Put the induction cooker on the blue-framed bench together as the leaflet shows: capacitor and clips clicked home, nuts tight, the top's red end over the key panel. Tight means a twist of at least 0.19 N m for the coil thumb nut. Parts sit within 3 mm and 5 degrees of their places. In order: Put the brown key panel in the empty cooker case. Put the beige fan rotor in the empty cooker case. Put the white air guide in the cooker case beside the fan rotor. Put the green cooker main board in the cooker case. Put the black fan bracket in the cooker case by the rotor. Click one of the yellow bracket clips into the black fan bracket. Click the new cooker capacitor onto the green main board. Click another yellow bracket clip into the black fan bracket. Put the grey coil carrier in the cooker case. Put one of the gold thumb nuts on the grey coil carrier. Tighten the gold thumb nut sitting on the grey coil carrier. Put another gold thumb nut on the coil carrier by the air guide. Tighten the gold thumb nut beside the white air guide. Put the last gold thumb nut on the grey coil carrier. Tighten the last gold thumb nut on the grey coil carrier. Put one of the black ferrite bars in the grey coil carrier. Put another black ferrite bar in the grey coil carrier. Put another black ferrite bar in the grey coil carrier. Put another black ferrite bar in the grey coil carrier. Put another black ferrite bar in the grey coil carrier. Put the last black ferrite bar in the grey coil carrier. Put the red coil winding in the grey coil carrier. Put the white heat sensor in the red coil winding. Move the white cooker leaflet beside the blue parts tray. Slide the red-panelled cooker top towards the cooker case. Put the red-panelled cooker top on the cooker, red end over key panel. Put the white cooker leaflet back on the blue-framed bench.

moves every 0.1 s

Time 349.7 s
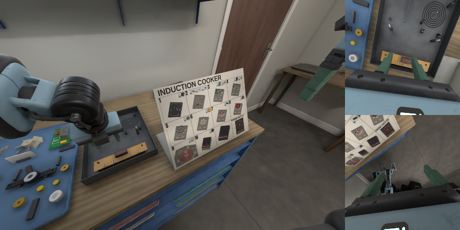C541 R595537308500600501599500512110e626492238 L445583308483596523587504549051e387512262

L477492503501496504500e495490489
L474490502502496505500e495488487
L471488501502495505500e494487485
L469487501502495505500e493487483
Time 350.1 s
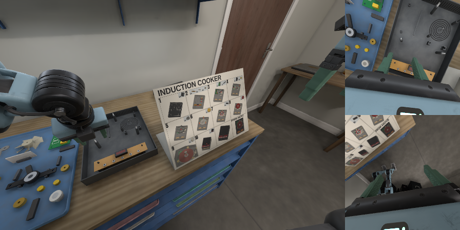C541 R595537309500600501599500512110e626492238 L433579309475594524583508555051e385507257

L467486500502494505500e493487481
L465486498502494506500e493488480
L463484496502493505500e492488478
L461483494501492505500e492488476
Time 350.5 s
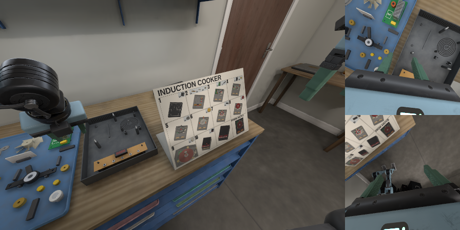C541 R595537309500600501599500512110e626492238 L417572308466591524576512563051e381502247

L460483492501492505500e492489475
L460483490501492504500e491491473
L460483488502491503500e491491471
L460484485502491503500e491493470
